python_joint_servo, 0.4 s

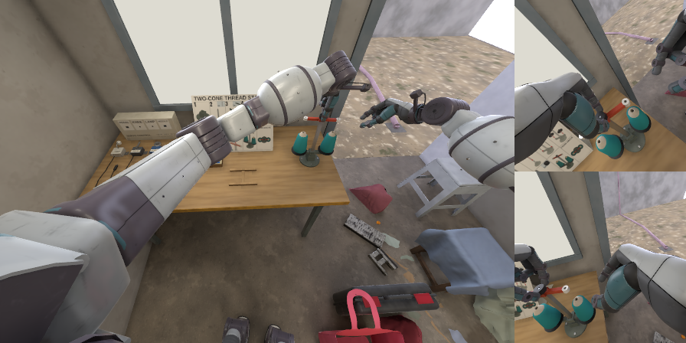R joints 66 53 -58 80 83 -38 40, 851 -300 281, 12 66 -74, 98 -17 0, 20, tips 21 30 153, 23 86 154, 8 54 93. L joints 75 6 -60 71 28 -82 51, 851 -127 288, 1 1 -100, -100 3 -1, 11, tips 24 -36 153, 23 -78 155, 9 -56 79. Torso joints 558. Base. Camera 116 14 753, 61 13 -78, 20 -98 0
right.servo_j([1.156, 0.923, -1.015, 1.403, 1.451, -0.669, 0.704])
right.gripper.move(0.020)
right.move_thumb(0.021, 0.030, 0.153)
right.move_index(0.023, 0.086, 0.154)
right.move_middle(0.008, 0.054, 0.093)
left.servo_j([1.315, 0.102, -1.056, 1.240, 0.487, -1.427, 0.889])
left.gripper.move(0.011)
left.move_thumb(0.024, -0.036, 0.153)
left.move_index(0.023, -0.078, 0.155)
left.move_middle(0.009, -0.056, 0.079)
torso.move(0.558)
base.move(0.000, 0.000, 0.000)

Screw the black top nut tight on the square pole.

right.gripper.move(0.021)
right.move_thumb(0.022, 0.030, 0.153)
right.move_middle(0.008, 0.055, 0.092)
left.servo_j([1.315, 0.105, -1.055, 1.242, 0.493, -1.422, 0.878])
left.gripper.move(0.013)
left.move_thumb(0.024, -0.034, 0.153)
left.move_index(0.023, -0.080, 0.155)
